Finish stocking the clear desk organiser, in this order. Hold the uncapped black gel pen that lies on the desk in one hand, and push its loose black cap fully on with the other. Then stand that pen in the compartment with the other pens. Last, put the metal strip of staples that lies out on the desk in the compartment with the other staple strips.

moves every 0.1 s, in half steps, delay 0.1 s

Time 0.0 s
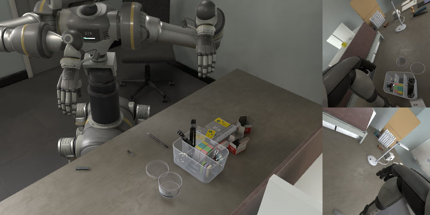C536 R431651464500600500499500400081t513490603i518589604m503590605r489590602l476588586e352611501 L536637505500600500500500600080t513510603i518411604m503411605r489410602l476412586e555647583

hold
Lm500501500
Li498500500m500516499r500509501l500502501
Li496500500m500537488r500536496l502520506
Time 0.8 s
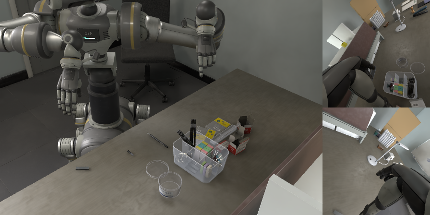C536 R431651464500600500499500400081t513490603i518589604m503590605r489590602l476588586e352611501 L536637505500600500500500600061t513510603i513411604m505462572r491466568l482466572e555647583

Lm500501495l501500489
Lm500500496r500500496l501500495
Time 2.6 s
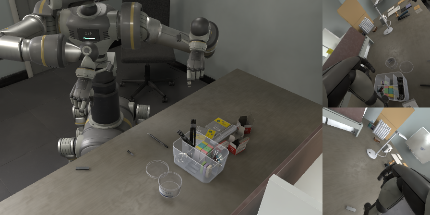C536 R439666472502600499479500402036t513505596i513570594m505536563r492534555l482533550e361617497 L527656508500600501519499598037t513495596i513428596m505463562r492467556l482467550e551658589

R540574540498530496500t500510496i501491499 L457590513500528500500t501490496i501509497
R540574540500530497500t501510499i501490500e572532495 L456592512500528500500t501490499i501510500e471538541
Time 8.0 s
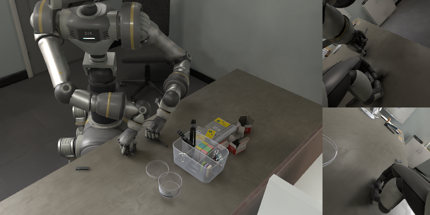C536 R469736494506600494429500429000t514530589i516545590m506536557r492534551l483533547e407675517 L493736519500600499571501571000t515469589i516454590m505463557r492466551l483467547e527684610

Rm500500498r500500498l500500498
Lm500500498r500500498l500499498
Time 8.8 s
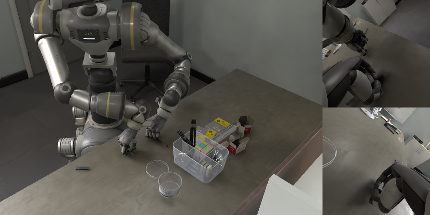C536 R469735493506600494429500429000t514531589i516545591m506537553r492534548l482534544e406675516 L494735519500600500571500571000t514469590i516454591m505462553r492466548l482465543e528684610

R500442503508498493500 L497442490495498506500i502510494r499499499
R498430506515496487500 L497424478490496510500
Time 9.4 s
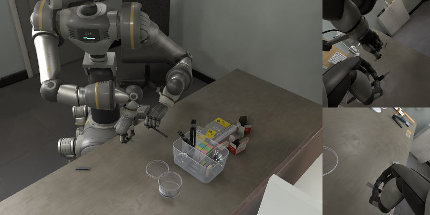C536 R469718496523596515435527429000t514531589i516545591m506537553r491536547l482535542e397668508 L492713509484597481564524573000t514469590i516454591m505462553r491465547l482465543e528683609

R496472512537492471500e446486481 L492472438464488530500
R496470512537492471500e449498491 L492482438464488530500
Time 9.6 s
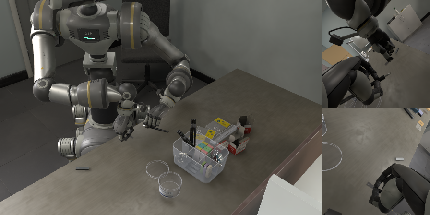C536 R469715498532590529441543432000t514531589i516545591m506537553r491536547l482535542e391665505 L490709502475591468558541570000t514469590i516454591m505462553r491465547l482465543e525687608

R497472513537492471500 L491488443467490527500
R499474512537492471500 L492492451472492524500
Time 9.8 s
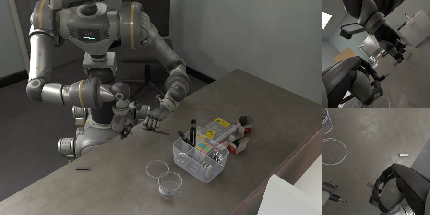C536 R469711500541581542448558437000t514531589i516545591m506537553r491536547l482535542e386665504 L489707495466583455550556566000t514469590i516454591m505462553r491465547l482465543e520692606

R504476508533492473500 L494494465479494517500
R510480503528494476500 L496496479487496510500
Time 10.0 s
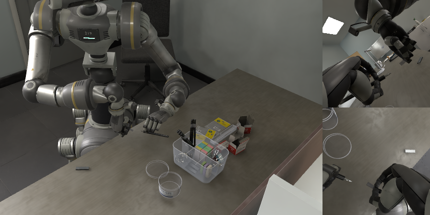C536 R469708501548570553457571445000t514531589i516545591m506537553r491536547l482535542e381667505 L488705490461575447543566562000t514469590i516454591m505462553r491465547l482465543e515696604

R518488496519496485500 L499498489494498505500
R520494487510498493500
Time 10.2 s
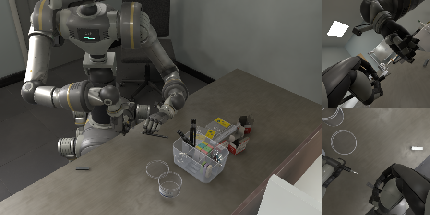C536 R471705502552561560464579451000t514531589i516545591m506537553r491536547l482535542e379668506 L487705488460572443540570560000t514469590i516454591m505462553r491465547l482465543e512698602

R514498491
R505500496501500498500
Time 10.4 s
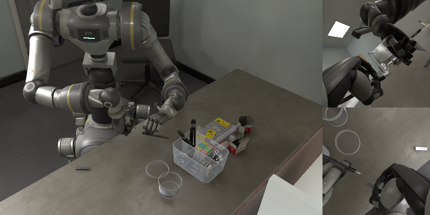C536 R473705500552558563466581453000t514531589i516545591m506537553r491536547l482535542e381668506 L487705488459571443540570559000t514469590i516454591m505462553r491465547l482465543e512699602

hold
hold
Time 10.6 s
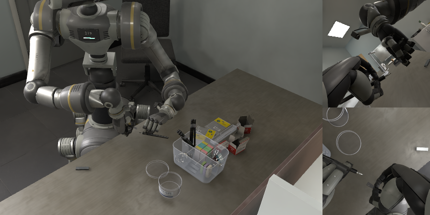C536 R473705500552558563466582453000t514531589i516545591m506537553r491536547l482535542e382668506 L487705488459572443540570559000t514469590i516454591m505462553r491465547l482465543e511699602

R501504498497498498500
R501508496495496494500
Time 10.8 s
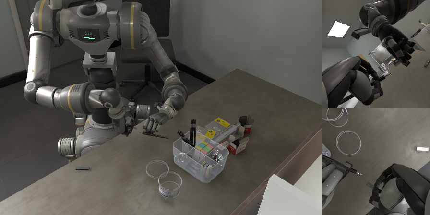C536 R473705500553558563466582453000t514531589i516545591m506537553r491536547l482535542e382668506 L487705488459572443540570559000t514469590i516454591m505462553r491465547l482465543e511699602

R500510493494492491500
R500510490494492491500
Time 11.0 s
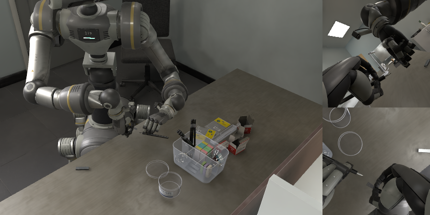C536 R473706500553557562470582451000t514531589i516545591m506537553r491536547l482535542e381669506 L487705488459572443540570559000t514469590i516454591m505462553r491465547l482465543e511699602

R500510490494492491500
R502508491493492490500
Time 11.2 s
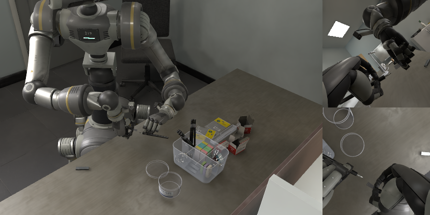C536 R473707498553557563474581448000t514531589i516545591m506537553r491536547l482535542e380669506 L487705488459572443540570560000t514469590i516454591m505462553r491465547l482465543e511699602

R504506491494494491500
R506506492495494494500
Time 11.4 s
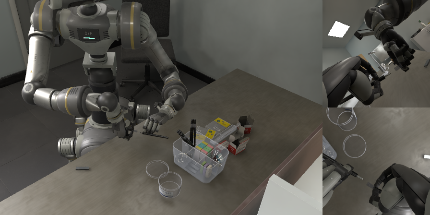C536 R474708498553556563479581445000t514531589i516545591m506537553r491536547l482535542e379670507 L487705488459572443540570560000t514469590i516454591m505462553r491465547l482465543e511699602

R505504494
R505500496
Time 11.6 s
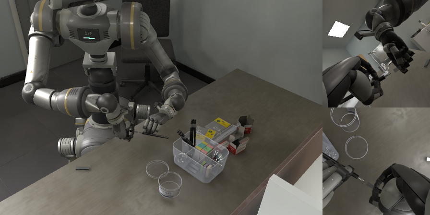C536 R474708497553556563482581444000t514531589i516545591m506537553r491536547l482535542e379670507 L487705488459572443540570560000t514469590i516454591m505462553r491465547l482465543e511699602

hold
Lt502491495i502510492r500499500
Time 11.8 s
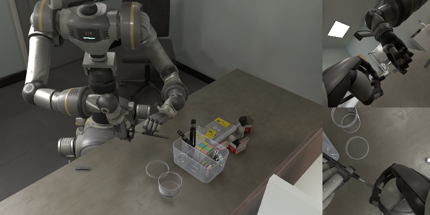C536 R475708496553556563482580444000t514531589i516545591m506537553r491536547l482535542e380670507 L487705488459572443540570559000t514469590i516454591m505462553r491465547l482465543e511699602

hold
hold
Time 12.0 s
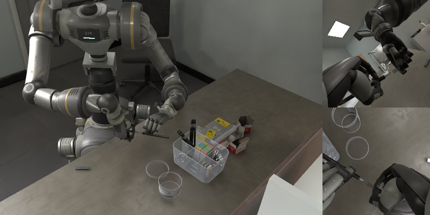C536 R475708496553556563482580444000t514531589i516545591m506537553r491536547l482535542e380670507 L487705488459572443540570559000t514469590i516454591m505462553r491464547l482465543e511699602

R501500498501502498500
R504500498
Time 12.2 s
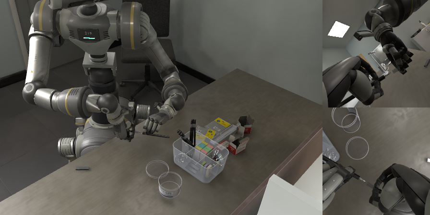C536 R475708496553556563482581444000t514531589i516545591m506537553r491536547l482535542e380670507 L487705488459572443540570559000t515469590i516454591m505462553r491464547l482465543e512699602

R505498496500502500500
R508498496
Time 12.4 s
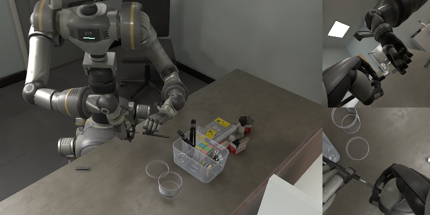C536 R475708496554556563482581444000t514531589i516545591m506537553r491536547l482535542e380670507 L487705488459572443540570560000t515469590i516454591m505462553r491464547l482465543e511699602

R510498497
R510498497
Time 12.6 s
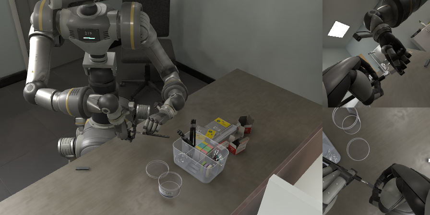C536 R476708496554556563481581444000t514531589i516545591m506537553r491536547l482535542e381670507 L487705488459572443540570559000t515469590i516454591m505462553r491464547l482465543e511699602

Rt503509496
hold
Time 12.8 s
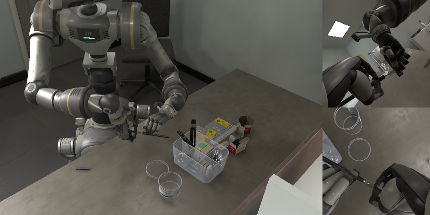C536 R477708495554556563481581444000t514531589i516545591m506537553r491536547l482535542e382670507 L487705488459572443540570559000t515469590i516454591m505462553r491464547l482465543e511699602

hold
R500500497500498500500
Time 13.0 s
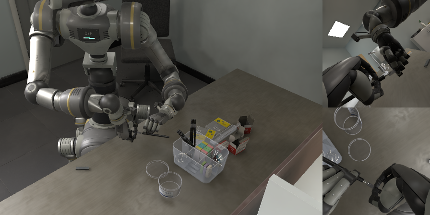C536 R477708495554556563481581444000t515531589i516545591m506537553r491536547l482535542e382670506 L487705488459572443540570560000t515469590i516454591m505462553r491464547l482465543e511699602

R501500496500494500500
R502498497499492502500
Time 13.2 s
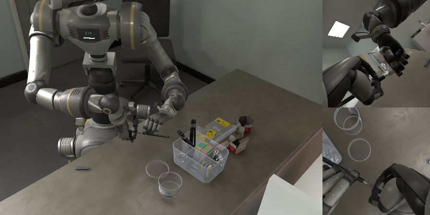C536 R477708495553556563482581444000t515531589i516545591m506537553r491536547l482535542e382670506 L487705488459572443540570559000t515469590i516454591m505462553r491464547l482465543e511699602

R502498497499494502500
R504498498500496500500
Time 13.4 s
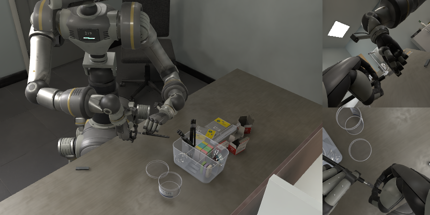C536 R477707495551557565483580443000t515531589i516545591m506537553r491536547l482535542e383669506 L487705488459572443540570560000t515469590i516454591m505462553r491464547l482465543e511699602

R504500498
hold
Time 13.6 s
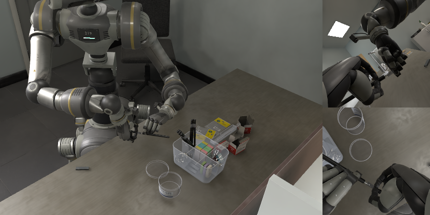C536 R478707494550557565484580443000t515531589i516545591m506537553r491536547l482535542e384668506 L487705488459572443540570559000t515469590i516454591m505462553r491464547l482465543e511699602

hold
hold
R502498497498498499500
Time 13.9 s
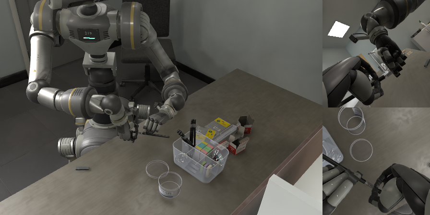C536 R478707494550557565484580443000t515531589i516545591m506537553r491536547l482535542e384668506 L487705488459572443540570559000t515469590i516454591m505462553r491464547l482465543e511699602

R505498496498496496500
R508498496500500497500
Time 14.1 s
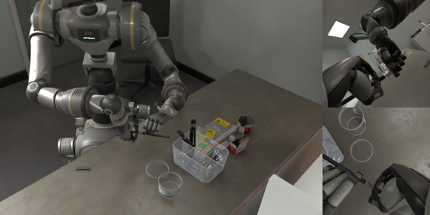C536 R478707494550557565485580442000t515531589i516545591m506537553r491536547l482535542e384668506 L487705488459572443540570560000t515469590i516454591m505462553r491464547l482465543e511699602

R507500498502504504500e509488494
R510498497502504507500e513480490
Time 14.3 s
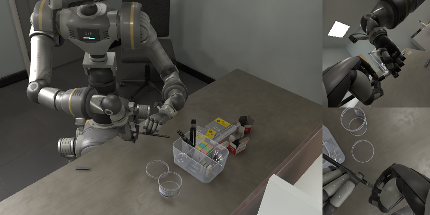C536 R479707494551556565485580442000t515531589i516545591m506537553r491536547l482535542e385668506 L488705488460572443540570560000t515469590i516454591m505462553r491464547l482465543e512699602

R510498497504504505500e513480490
R510498497504504505500e513480493
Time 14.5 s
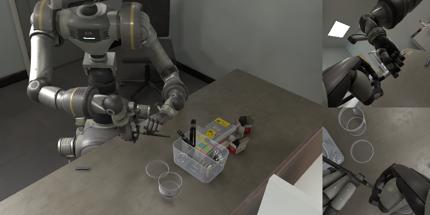C536 R480707494550557565482581443000t515531589i516545591m506537553r491536547l482535542e386666505 L488705487460572443540570560000t514469590i516454591m505462553r491464547l482465543e512699602

R508496496502504504500e512480494
R508496499
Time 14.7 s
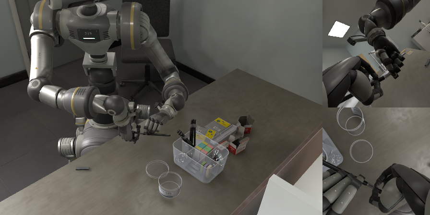C536 R480707493550557565480581445000t514531589i516545591m506537553r491536547l482535542e387664504 L488705487460572443540570560000t514469590i516454591m505462553r491464547l482465543e512699602

hold
R504498498500500500500
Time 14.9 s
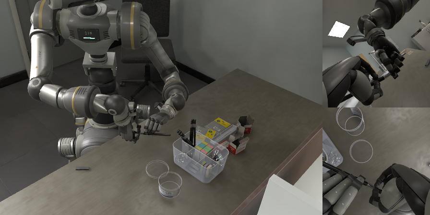C536 R480707493550557565479581445000t514531589i516545591m506537553r491536547l482535542e387663504 L488705487460572443540570560000t514469590i516454591m505462553r491464547l482465543e512699602

hold
hold
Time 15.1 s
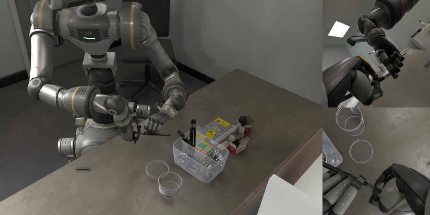C536 R480707493550557565479581445000t514531589i516545591m506537553r491536547l482535542e387663504 L488705487460572443540570560000t514469590i516454591m505462553r491464547l482465543e512699602

R506498499498500496500
R506498499496498492500e491494496
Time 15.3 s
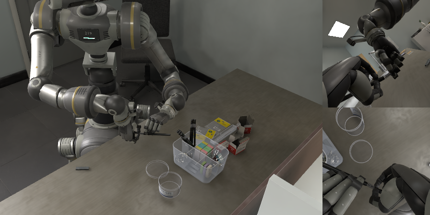C536 R480707493550557565479581445000t514531589i516545591m506537553r491536547l482535542e387663504 L488705487460572443540570560000t514469589i516454591m505462553r491464547l482465543e512699602

R506500499494496488500
R507498498494496485500e484494495
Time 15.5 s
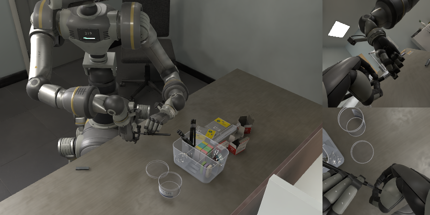C536 R480707493552557564482580443000t514531589i516545591m506537553r491536547l482535542e386663503 L488705487460572443540570560000t513469589i516454591m505462553r491464547l482465543e512699601

R506500499495498486500
R504498498496498489500
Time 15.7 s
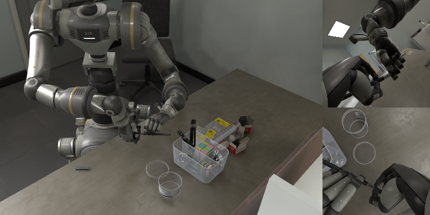C536 R481707493554555564487580441000t514531589i516545591m506537553r491536547l482535542e384663503 L488705487460572443540570559000t513469589i516454591m505462553r491464547l482465543e512699601

R506498499
Lt503491497
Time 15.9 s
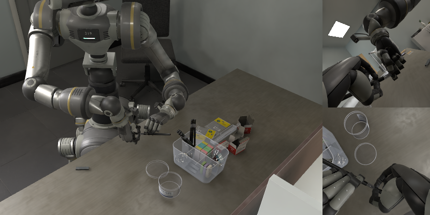C536 R481707493555554563490580440000t514531589i516545591m506537553r491536547l482535542e383663503 L488705487460572443540570560000t513469589i516454591m505462553r491464547l482465543e512699602

hold
hold
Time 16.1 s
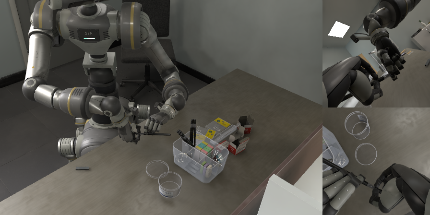C536 R481707493555554563490580440000t514531589i516545591m506537553r491536547l482535542e382663503 L488705487460572443540570560000t513469590i516454591m505462553r491464547l482465543e512699601

R499498502
R495500504
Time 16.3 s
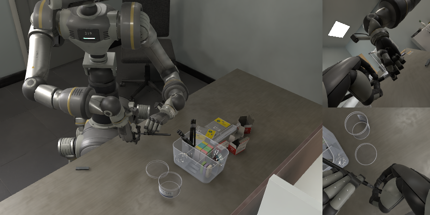C536 R481707493555554563490580440000t514531589i516545591m506537553r491536547l482535542e382663503 L488705487460572443540570560000t513469590i516454591m505462553r491464547l482465543e512699601

R492500504
R492502504
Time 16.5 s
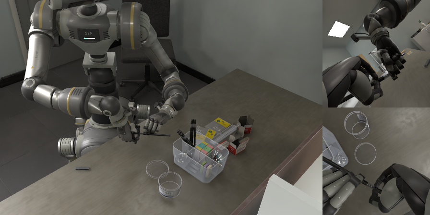C536 R480707493555554563490580440000t515530590i516545591m506537553r491536547l482535542e382663503 L488705488459572443540570560000t514469590i516454591m505462553r491464547l482465543e512699602

hold
hold
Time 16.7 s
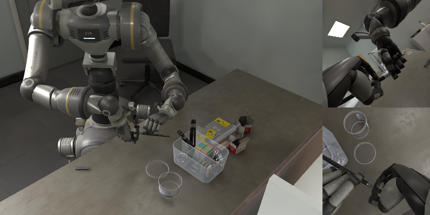C536 R479708493555554563490580440000t515530590i516545591m506537553r491536547l482535542e381664503 L487705488459572443540570560000t515469590i516454591m505462553r491464547l482465543e512699602

hold
R497500500
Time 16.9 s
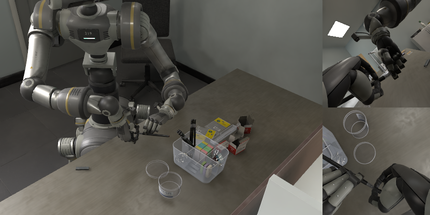C536 R479708493555554563490580440000t515530590i516545591m506537553r491536547l482535542e380664503 L487705488459572443540570560000t515469590i516454591m505462553r491464547l482465543e512699602

R494500501
hold
